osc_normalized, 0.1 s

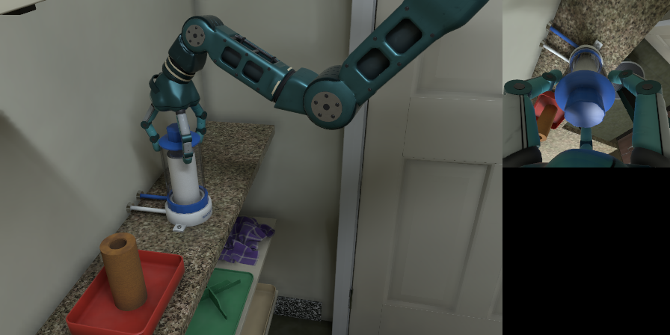R 613 39 169, 0 0 -100, -95 -32 -1, 82, tips 0 -50 152, 41 24 153, -44 25 152. Base. Camera 60 717 608, 43 -75 -50, -88 -47 -5

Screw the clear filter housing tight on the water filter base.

[0.003, -0.005, -0.004, 0.000, 0.000, 0.045, -0.14, 0.000, 0.000, 0.000, 0.006, 0.003, -0.004, -0.006, 0.004, 0.000, 0.000, 0.000, 0.000]
